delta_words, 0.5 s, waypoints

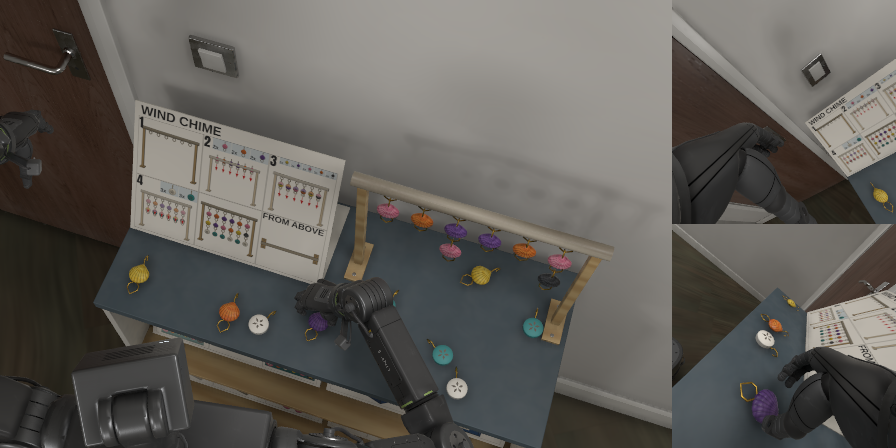R -34 1650 620, 0 100 0, -87 0 49, 43, tips 12 11 105, 20 67 105, 5 67 105, -8 34 55, -18 33 49. L -468 1218 726, 0 100 0, -15 0 -99, 81, tips 13 10 103, 18 -89 104, 3 -90 105, -11 -90 102, -24 -88 86. Base. Camera 2455, 0 90 44, 100 0 0

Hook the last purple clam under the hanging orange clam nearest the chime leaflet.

R right 1 down 26 tipaway 0 open 6t500497500i500503500m500503500r500500499l500500500 L right 0 tipaway 0 B500500500
